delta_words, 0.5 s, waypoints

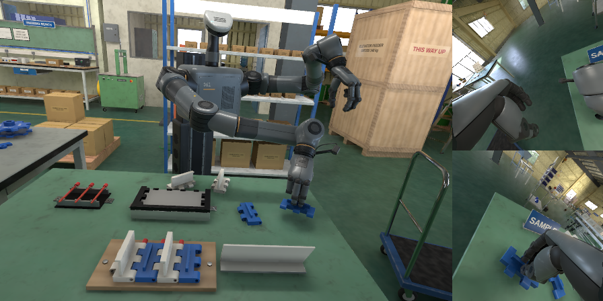R 254 393 646, -1 100 -3, -41 -4 -91, 1, tips 17 39 123, 24 56 125, 6 56 125, -13 40 60. L 415 131 869, 0 100 0, -56 0 83, 38, tips 17 -20 124, 26 -74 125, 6 -74 125, -13 -40 67. Base. Camera 458, 3 36 93, 100 -8 0

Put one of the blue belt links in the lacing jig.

R up 8 tipaway 0 close 1t503518494i499491496m500491496r500501497 L right 0 open 1t500500500i500499500m500500500r500500499
